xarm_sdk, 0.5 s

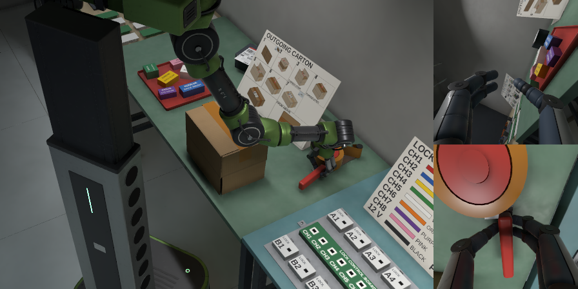R 429 -538 37, 5 -6 -100, -28 -96 5, 15, tips 0 -17 145, 12 16 146, -12 15 146. L 414 301 122, 90 -33 28, 20 -25 -95, 26, tips 0 22 146, 12 -21 147, -12 -21 147. Base. Camera -1008 -856 1513, 64 33 -69, 47 -88 1
right.set_servo_cartesian([429.1, -538.5, 37.5, 177.2, -3.6, -16.2])
right.set_gripper_position(104)
right.move_thumb(0.0, -16.9, 144.8)
right.move_index(11.5, 16.1, 145.7)
right.move_middle(-11.5, 15.2, 146.1)
left.set_servo_cartesian([414.4, 300.6, 121.6, -73.5, -9.4, -112.7])
left.set_gripper_position(175)
left.move_thumb(0.0, 22.3, 145.7)
left.move_index(11.5, -21.0, 146.6)
left.move_middle(-11.5, -20.5, 146.7)
base.move(0.0, 0.0, 0.0)

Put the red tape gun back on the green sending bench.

right.set_servo_cartesian([426.4, -540.8, 36.2, 176.2, -3.3, -15.1])
right.set_gripper_position(111)
right.move_thumb(0.0, -18.7, 144.6)
right.move_index(11.5, 17.6, 145.9)
right.move_middle(-11.5, 16.6, 146.3)
left.move_thumb(0.0, 22.1, 145.9)
left.move_index(11.5, -21.4, 146.7)
left.move_middle(-11.5, -20.9, 146.8)
